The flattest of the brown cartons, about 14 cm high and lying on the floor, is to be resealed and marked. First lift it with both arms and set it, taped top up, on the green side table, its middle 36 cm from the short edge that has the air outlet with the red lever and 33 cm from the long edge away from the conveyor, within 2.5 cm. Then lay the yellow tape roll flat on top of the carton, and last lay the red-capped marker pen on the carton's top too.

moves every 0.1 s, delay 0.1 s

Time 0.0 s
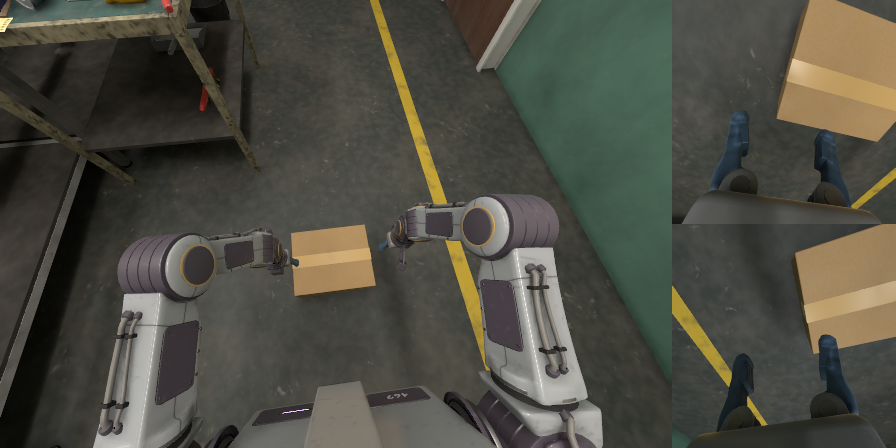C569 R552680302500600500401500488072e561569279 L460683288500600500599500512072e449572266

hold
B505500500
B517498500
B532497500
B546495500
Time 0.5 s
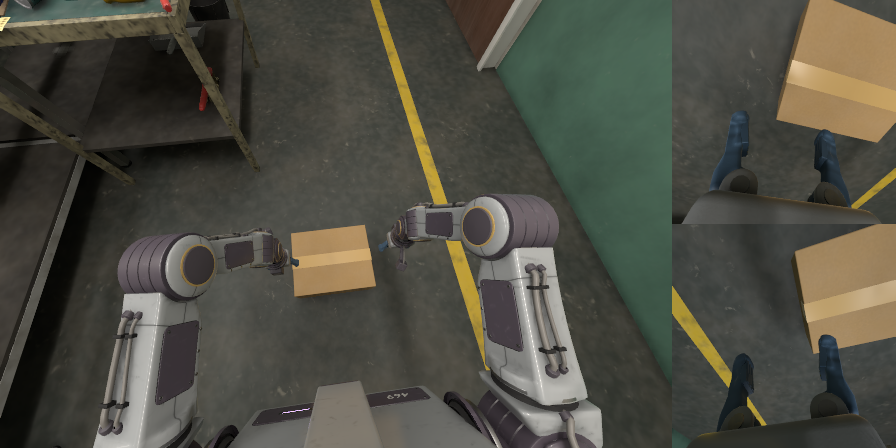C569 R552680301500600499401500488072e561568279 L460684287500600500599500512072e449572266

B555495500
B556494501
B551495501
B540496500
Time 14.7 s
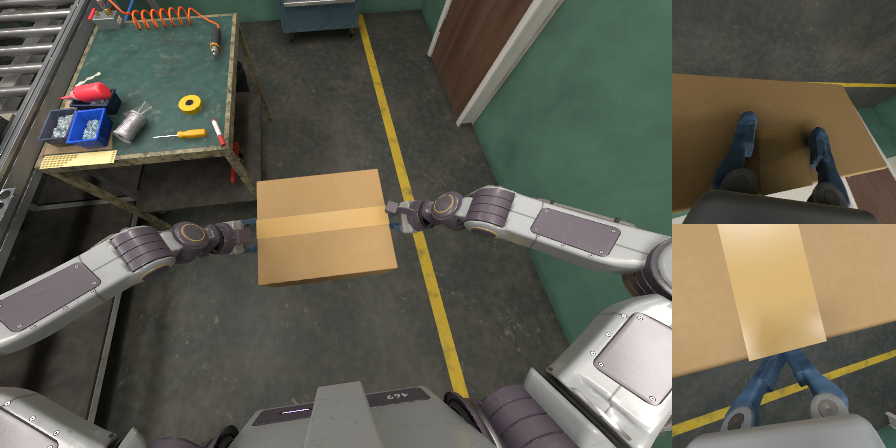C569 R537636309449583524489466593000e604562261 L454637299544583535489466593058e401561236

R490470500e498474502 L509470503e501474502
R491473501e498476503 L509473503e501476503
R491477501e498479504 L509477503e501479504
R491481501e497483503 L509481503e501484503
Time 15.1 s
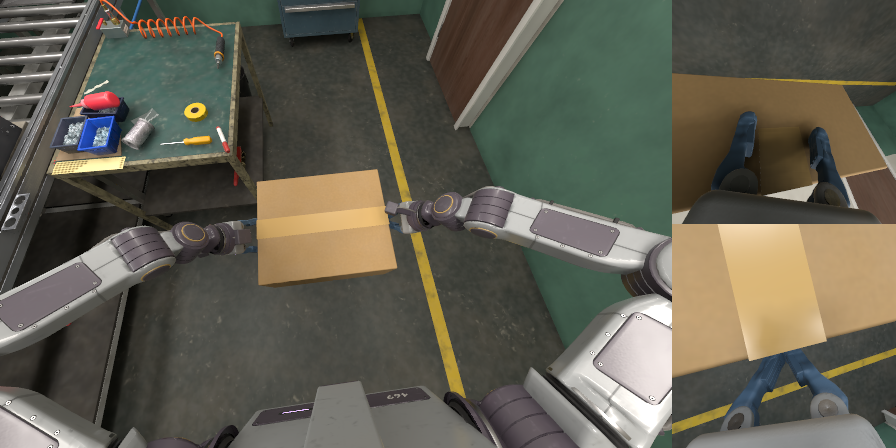C569 R536637309449583524489466593000e604562261 L454637299544583535489466593058e401561236

R490486500e498489502 L509486503e501490502
R490490500e498494501 L509490502
hold
hold
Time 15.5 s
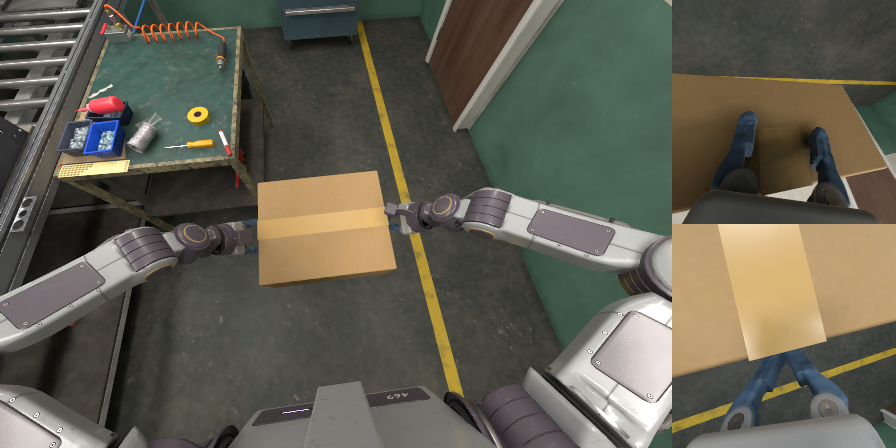C569 R536638309449583524489466593000e604562261 L454638299544583535489466593058e401561237

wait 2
B503497503
B508493507
B514489511
B519486514
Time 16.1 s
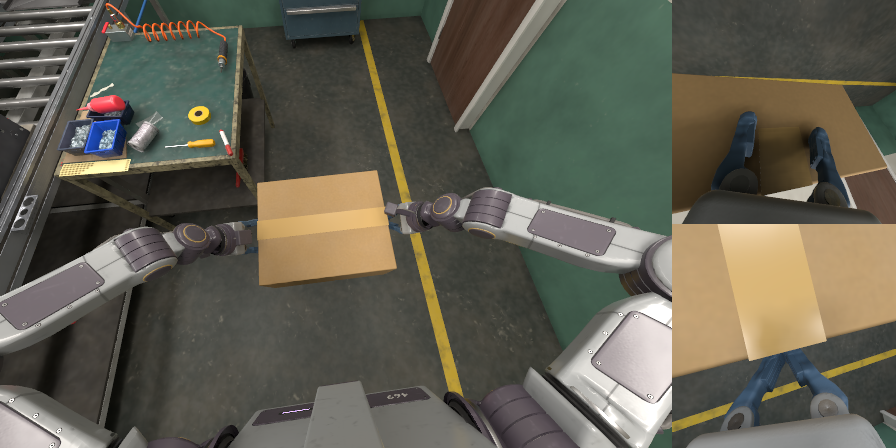C569 R536638308449583524489466593000e604562261 L454638298544583535489466593058e401561237

B524482518
B529479522
L510494504 B533475525
B537472528
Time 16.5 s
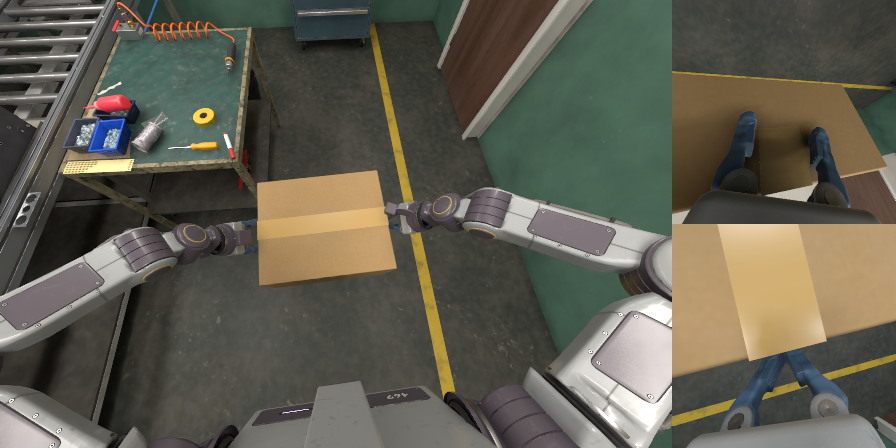C569 R536638309449583524489466593000e604562261 L454638299544583535489466593058e401561237

B541469532
B545467535
B549465537
B552463539
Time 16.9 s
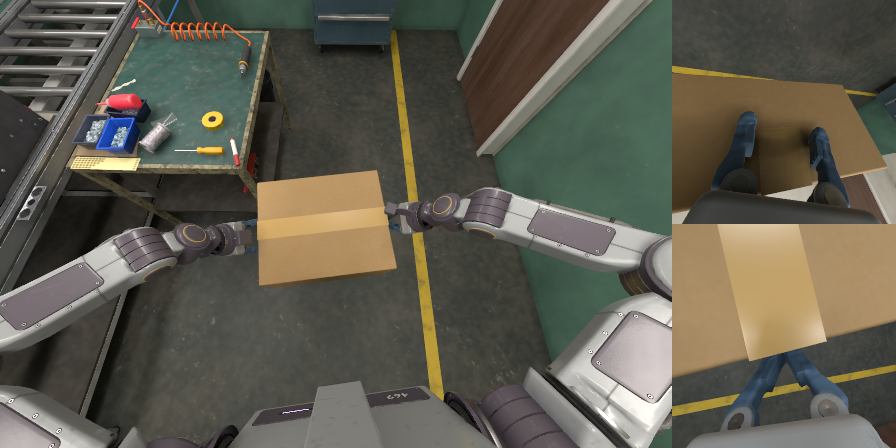C569 R536638309449583524489466593000e603562261 L454638299544583535489466593058e401561237

B554460542
B557459544
B559458545
B560457545
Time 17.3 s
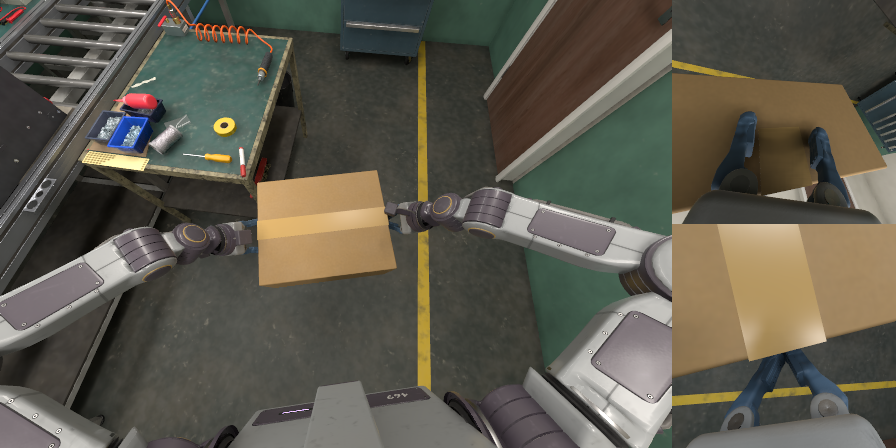C569 R537638309449583524489466593000e603562261 L454638299544583535489466593058e400561237

B561456546
B562455547
B562455547
B561456547
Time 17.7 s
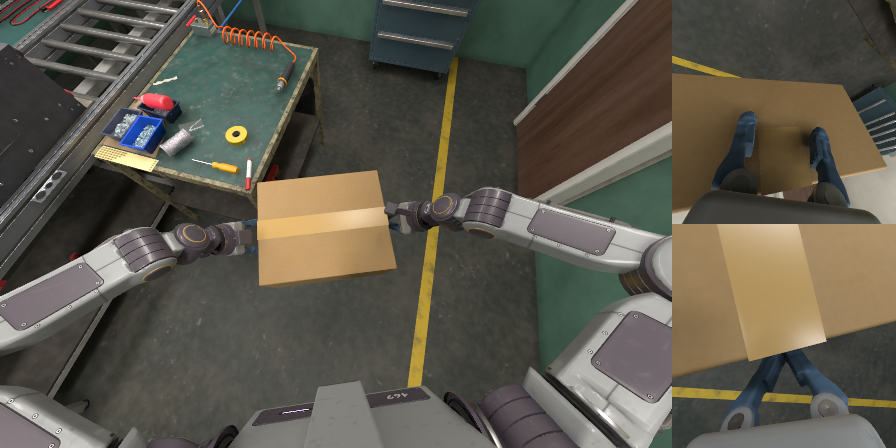C569 R537638309449583524489466593000e603562261 L454638299544583535489466593058e400561237

B560457546
B559457545
B558458544
B556460543
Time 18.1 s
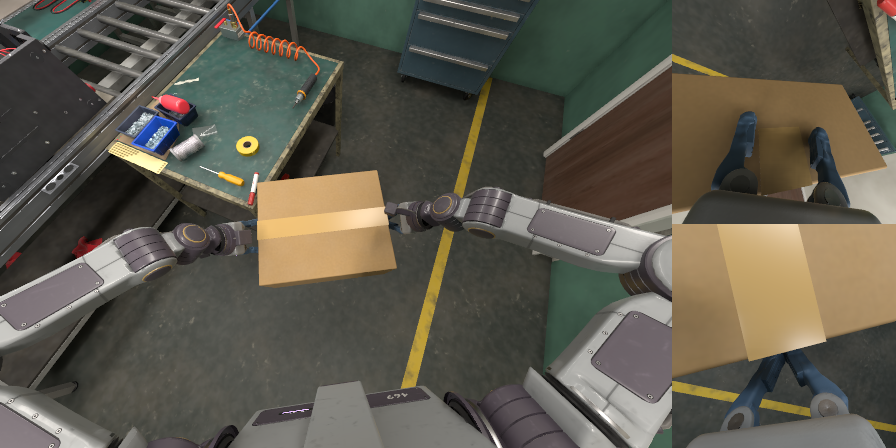C569 R536638309449583524489466594000e603562261 L454638299544583535489466593058e401561237

B553462541
B550463538
B547465535
R491495500 B543468533
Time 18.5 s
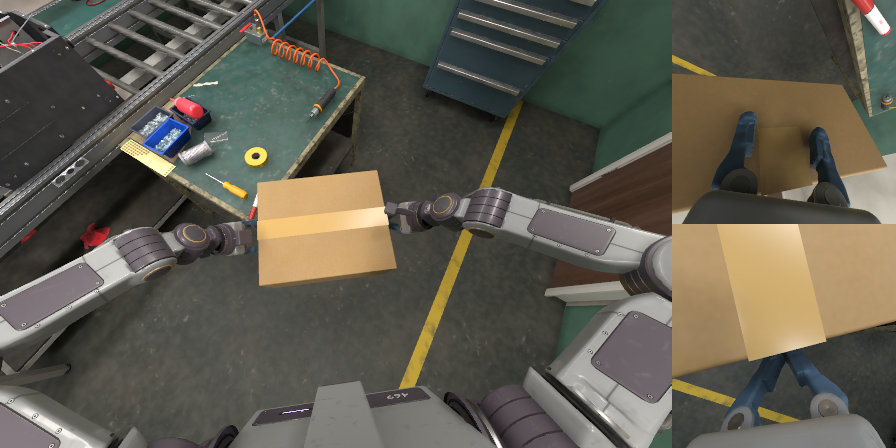C569 R536638309449583524489466593000e603562261 L454638299544583536489466593058e401561237

B539471530
B535474527
B531477524
B526481520
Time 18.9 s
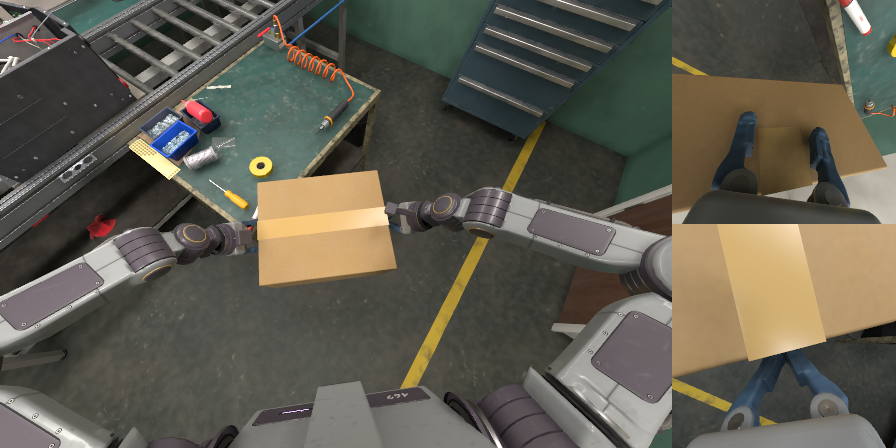C569 R537638309449583524489466593000e603562261 L454638299544583536489466593058e401561237

B521484516
B516488512
B511492509
B505495505
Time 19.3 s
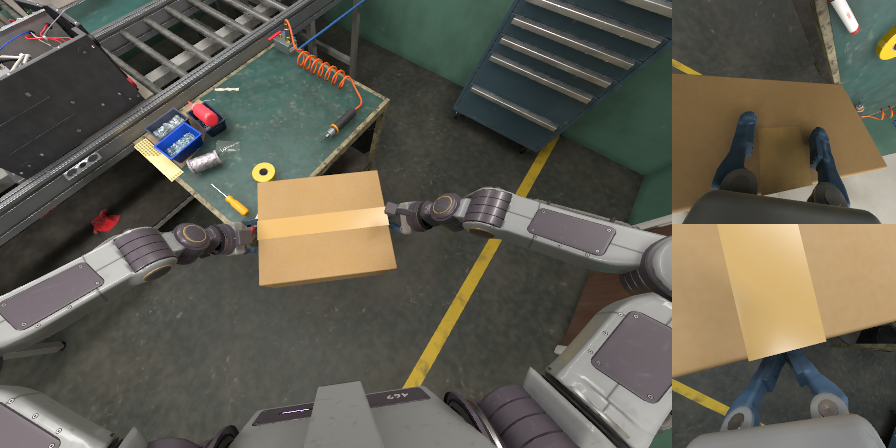C569 R537638309449583524489466593000e603562261 L454638299544583535489466593058e401561237

hold
hold
hold
hold
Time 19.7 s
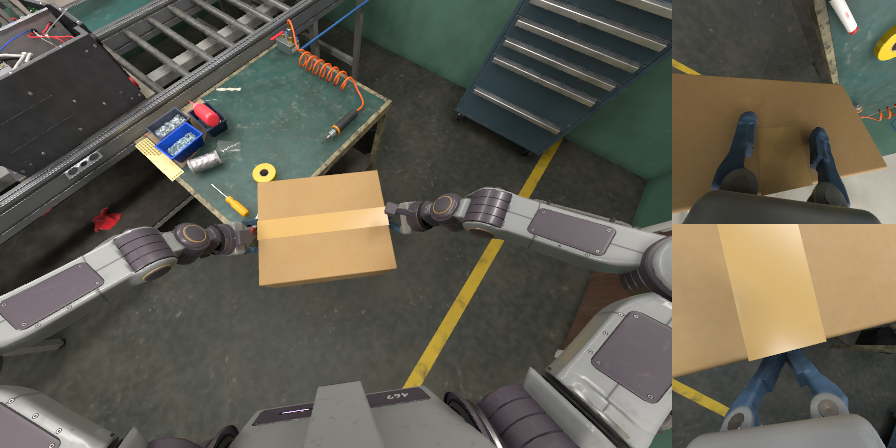C569 R537638309449583524489466594000e603562261 L454638299544583535489466593058e401561237

hold
hold
hold
B501499501
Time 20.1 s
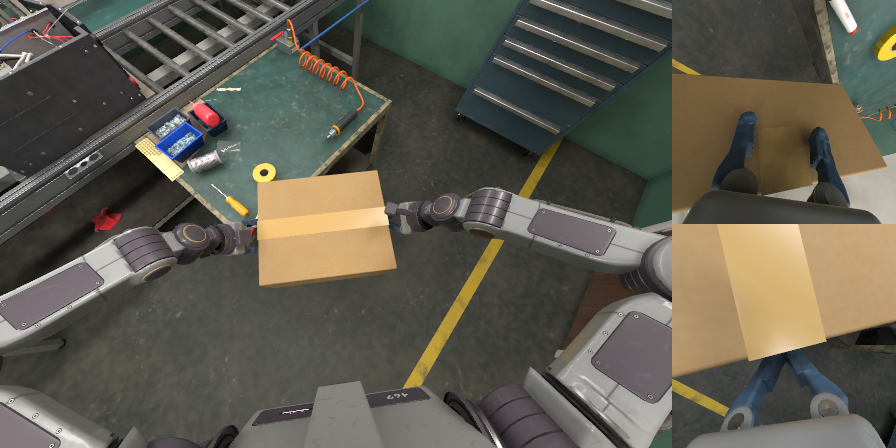C569 R537638309449583524489466593000e604562261 L454638299544583535489466593058e401561237

B504497503
B509493507
R491494502 B515488511
B520484515
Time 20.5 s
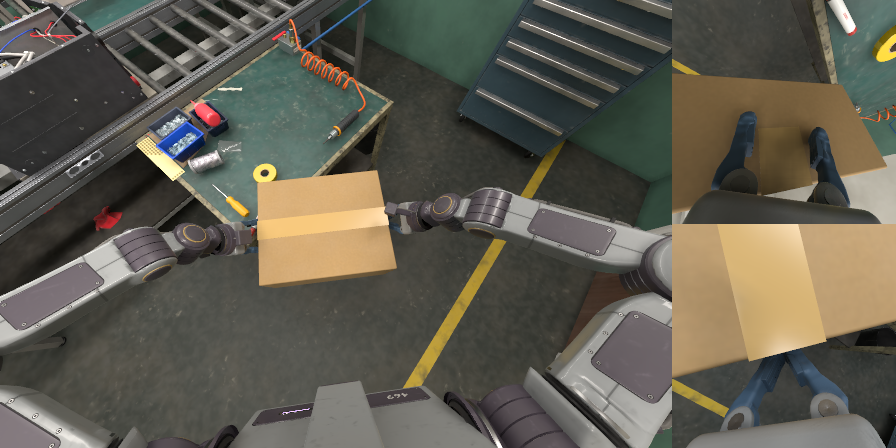C569 R536638308449583524489466594000e603562260 L454638299544583535489466593058e400561237

B524480518
B529477521
B533474525
B538471528
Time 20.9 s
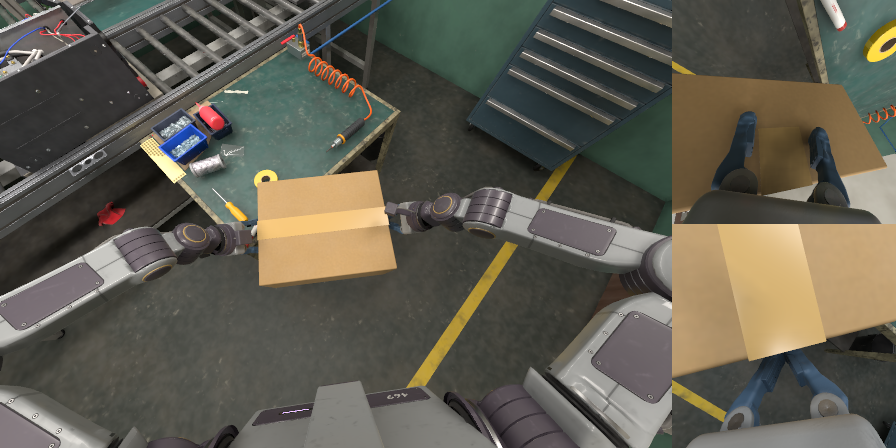C569 R537638309449583524489466594000e603561258 L454638299544583535489466593058e400561236

B541467531
B545464534
B548462536
B552461538
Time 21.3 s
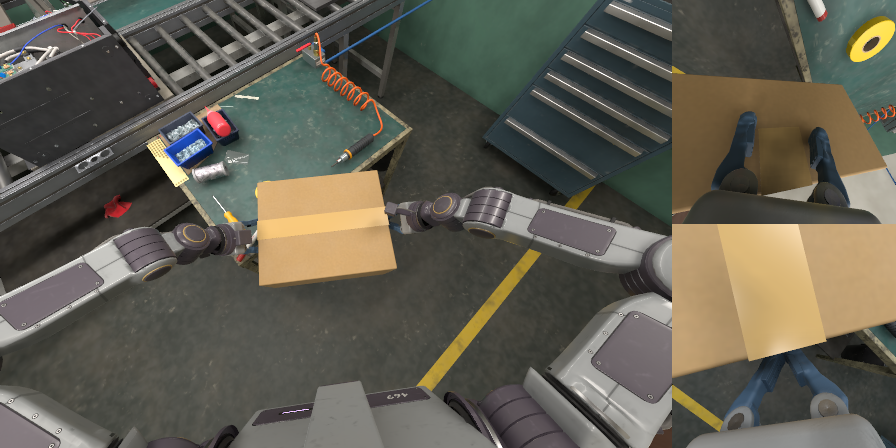C569 R537638309449583524489466593000e602561257 L454638299544583535489466593058e399561236

B554459540
B556457542
B558456543
B559455543
